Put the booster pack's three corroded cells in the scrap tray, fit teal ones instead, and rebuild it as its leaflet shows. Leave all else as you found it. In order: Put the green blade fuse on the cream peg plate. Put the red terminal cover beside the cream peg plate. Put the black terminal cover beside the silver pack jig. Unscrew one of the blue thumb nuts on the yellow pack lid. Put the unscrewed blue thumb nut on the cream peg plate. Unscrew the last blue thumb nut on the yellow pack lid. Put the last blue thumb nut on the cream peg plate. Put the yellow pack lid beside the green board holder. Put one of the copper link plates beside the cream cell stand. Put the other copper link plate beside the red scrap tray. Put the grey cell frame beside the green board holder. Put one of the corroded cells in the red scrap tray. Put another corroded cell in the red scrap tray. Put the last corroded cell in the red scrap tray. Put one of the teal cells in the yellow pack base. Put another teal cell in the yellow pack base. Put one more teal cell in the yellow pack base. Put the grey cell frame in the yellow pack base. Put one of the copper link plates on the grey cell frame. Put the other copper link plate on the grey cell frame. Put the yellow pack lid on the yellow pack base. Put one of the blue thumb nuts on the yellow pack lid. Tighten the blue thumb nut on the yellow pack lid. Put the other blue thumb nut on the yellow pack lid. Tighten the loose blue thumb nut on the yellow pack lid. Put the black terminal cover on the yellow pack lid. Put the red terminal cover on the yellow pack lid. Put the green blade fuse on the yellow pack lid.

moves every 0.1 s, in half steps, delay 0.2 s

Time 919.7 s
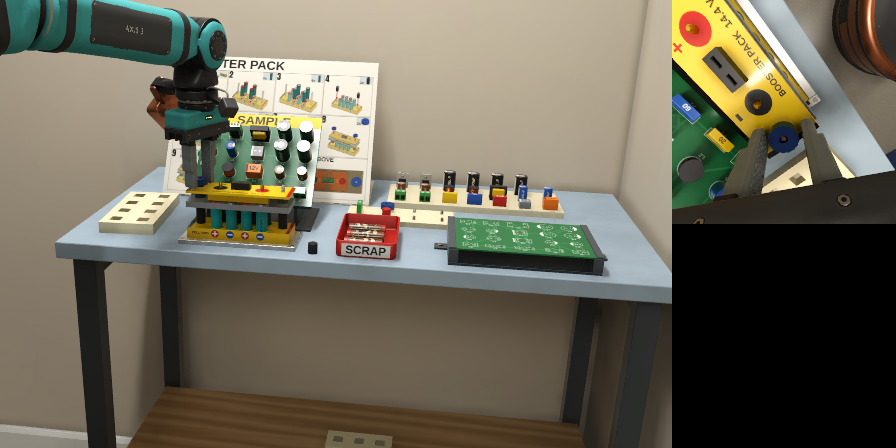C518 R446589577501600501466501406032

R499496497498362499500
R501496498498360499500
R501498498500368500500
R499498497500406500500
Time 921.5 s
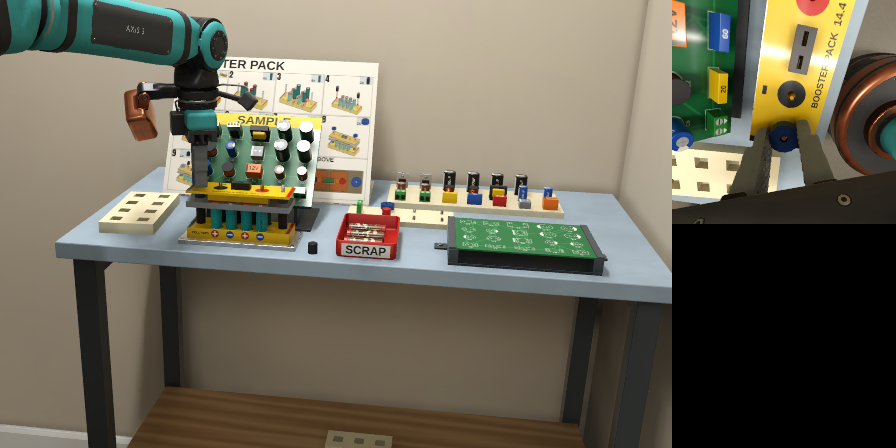C518 R446589577500600500498500400024

R499498497500640500500
R499498497500640500500
R499498497502638501500
R499498497502640501500
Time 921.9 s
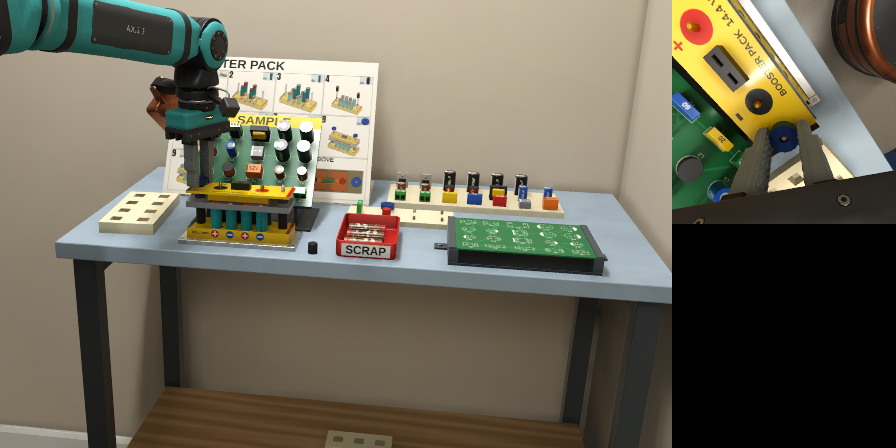C518 R446589577500600500432500427024

R499498497500640500500
R499496497500640500500
R499496497500638500500
R499496497500640500500
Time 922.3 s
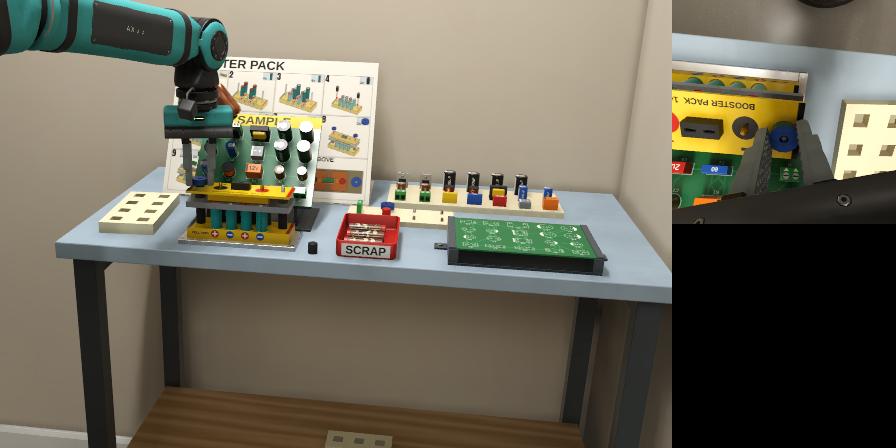C518 R446589577500600500400500501024

R498496499500640500500
R498496499500640500500
R498496499500638500500
R499496497500638500500
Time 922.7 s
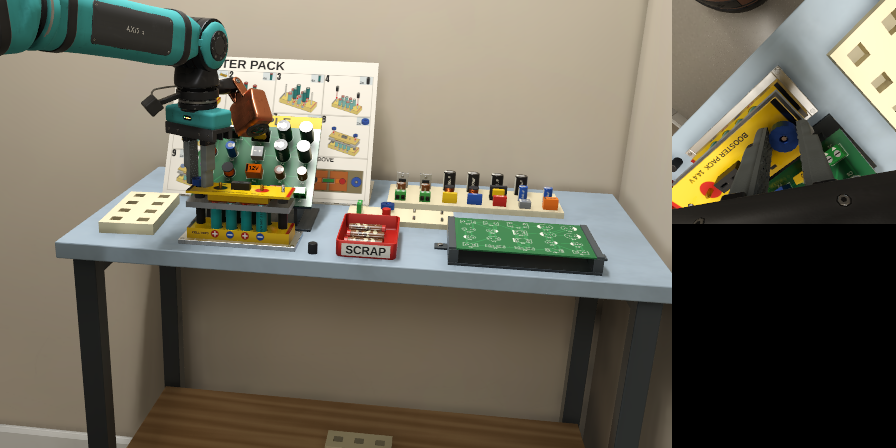C518 R446589577500600500433500575024

R499496497500640500500
R499496497500640500500
R498496499500640500500
R498496499500640500500
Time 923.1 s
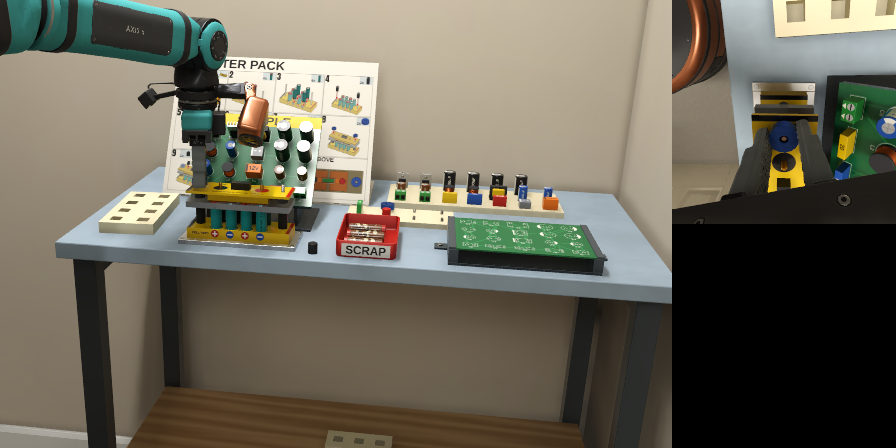C518 R446589576500600500510500599024

R498496499502640501500
R499496497502640501500
R499496497502638501500
R498496499500638500500
